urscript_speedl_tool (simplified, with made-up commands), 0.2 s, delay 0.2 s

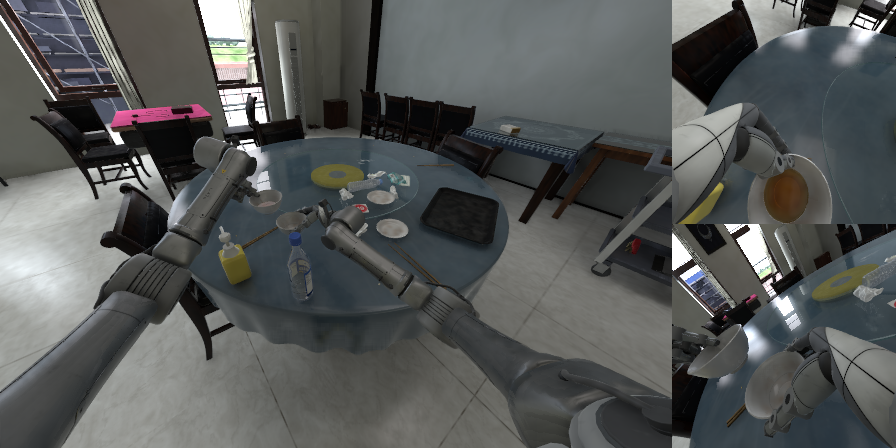R -145 480 644, -90 44 0, 4 8 100, 99, tips 9 -6 134, 25 113 135, 6 105 136, -11 102 131. L -289 397 695, 55 73 40, 84 -46 -30, 0, tips 17 -44 134, 18 -57 135, 7 -49 67, -11 -46 60. Camera 601, 0 60 80, 100 0 0

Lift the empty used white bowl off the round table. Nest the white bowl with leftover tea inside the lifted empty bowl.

right: speedl(in_tool([0.000, 0.000, 0.000, 0.00, 0.00, 0.00]), a=5)
right: rq_move(48)
right: set_thumb([-0.005, 0.003, 0.000])
right: set_index([0.000, 0.000, 0.000])
right: set_middle([0.000, 0.000, 0.000])
right: set_ring([0.000, 0.000, 0.000])
left: speedl(in_tool([-0.034, 0.117, 0.062, 0.16, -0.09, 0.05]), a=5)
left: rq_move(255)
left: set_thumb([0.000, 0.000, 0.000])
left: set_index([0.000, 0.000, 0.000])
left: set_middle([0.000, 0.000, 0.000])
left: set_ring([0.000, 0.000, 0.000])
